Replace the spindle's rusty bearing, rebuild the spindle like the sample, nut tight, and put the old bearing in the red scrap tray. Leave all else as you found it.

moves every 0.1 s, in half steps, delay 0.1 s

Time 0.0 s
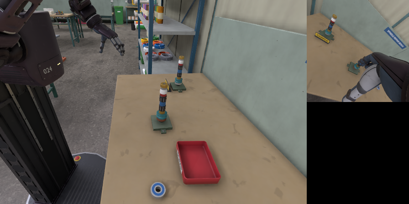C534 R453554422500600500599500489080t513490603i518589604m503590605r489590602l476588586e442479365

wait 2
Ri501500500r500491501l500498501
Rm501500500r500464495l502480506
Ri502500500m502500500r502446473l505455497
Rr502455456l506448474
Rl504466460
Rr501496480l502488467
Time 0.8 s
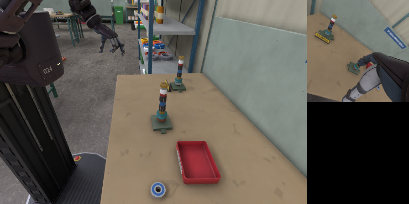C534 R454554422500600500599500489080t513490603i519589604m505590605r491537579l480544584e442479365

Rl500499487
Rr500501496l500500496
Rr500501496l500501498 B502504500
Rl500501498 B506514500
Rr500500499 B510524500
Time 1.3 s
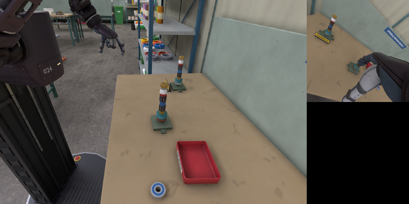C534 R454554422500600500599500489080t513489603i520589604m505590605r492534557l482532551e443479365

B510524500
B506514500
hold
hold
hold
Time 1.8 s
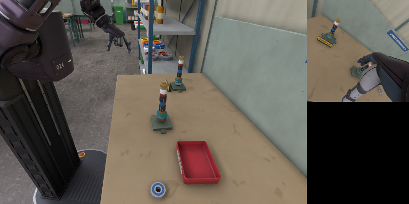C534 R459554431500600499599500489080t513489603i520589604m505590605r492534556l482533550e447479373

hold
hold
hold
hold
hold
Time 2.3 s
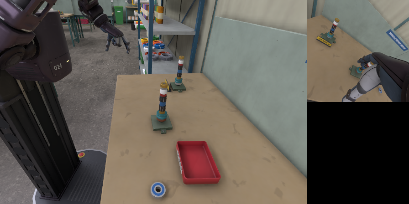C534 R458554430500600500599500489080t513489603i520589604m505590605r492534556l482533550e447479373

hold
R496504502503504505500
R490508502509510511500e501500496
R483512504515520519500e501498493
R475516507523530529500e502498491
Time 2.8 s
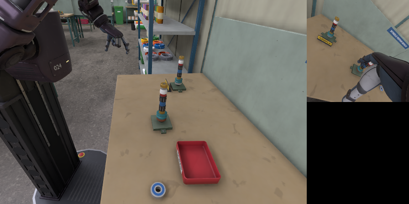C534 R457555430496600503599504486080t513489603i520589604m505590605r492534556l482533550e447479373

R465518512529540540500e506500487
R460516518535552548500e508502483
R456508525540564555500e507502480
R458498535543578563500e510502477
R461486546546590568500e511502475
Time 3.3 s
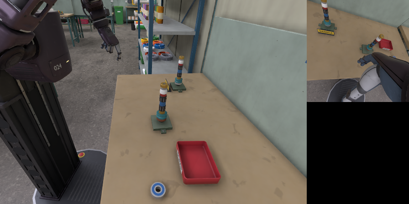C534 R448558435470589536579544457080t513489603i520589604m505590605r492534556l482533550e449479369

R475472555546604574500e511504472
R492458563547616582500e511506470
R518442564547626591500e514506467
R547432561548634597500e515506465
R581428551545642602500e514506464
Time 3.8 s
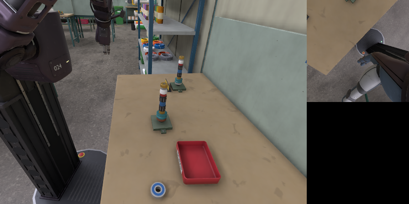C534 R444548450487544589483587454080t513489603i520589604m505590605r492534556l482533550e451480363

R609432534545646608500e512510465
R635440511546648611500
R651454482548646611500
R659472452551646611500
R655492424551644605500
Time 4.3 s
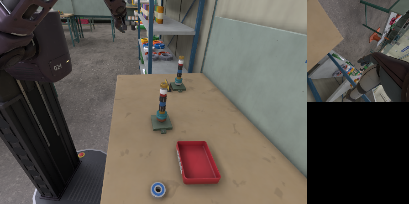C534 R475532456566537566425528560080t513489603i520589604m505590605r492534556l482533550e454481354

R643510400551640599500
R625526381552640592500
R599540371548634581500e508514467
R574550367542628573500e504510471
R547552370537618563500e503506476
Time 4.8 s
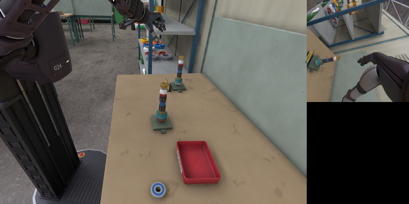C534 R508537428558581507538466586080t513489603i520589604m505590605r492534556l482533550e456484345

R525552377531610555500e503506476
R507546391524598545500e502506480
R495542407518586537500e501506484
R487534424513572530500e501504487
R484528440508558524500
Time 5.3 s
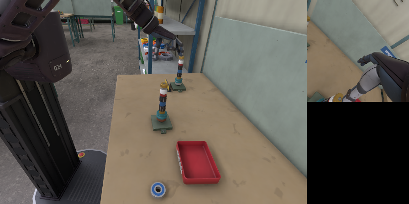C534 R513550398515599498598486510080t513489603i520589604m505590605r492534556l482533550e456486339

R485520457505542518500
R489512474501528511500
R494504489500514506500
hold
hold
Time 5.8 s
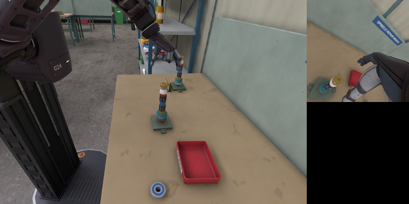C534 R510555388500600500597500475080t513489603i520589604m505590605r492534556l482533550e457487337

hold
hold
R499498504
R497498506
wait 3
R499506501500508500500t500506501i500492501m500493500
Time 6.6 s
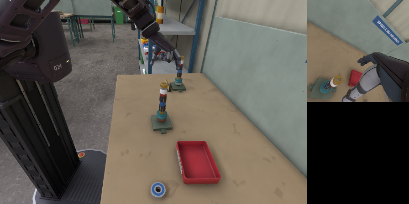C534 R510555388500600500597500475080t513489603i520589604m505590605r492534556l482533550e457487338

R499514504500516500500t500512501i500485501m500488500
R500524508500526500500t500512501m500488500
R502528510499534499500t500512500i500490500m500488500
R502532510499538499500t500508501i500498500m500496500r500500499
R502532507500538500500t501527497i499487499m500487498r500500498l501500498
